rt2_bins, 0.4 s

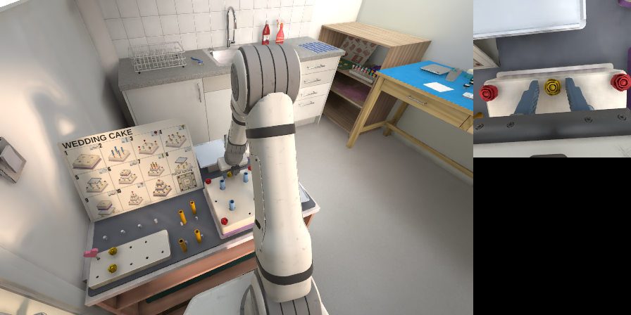R 556 -63 91, 27 2 -96, 3 -100 -2, 40. Base. Camera 1 120 744, 68 -26 -69, -36 -93 0

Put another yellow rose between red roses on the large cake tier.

0 126 140 160 128 128 138 162 128 128 128
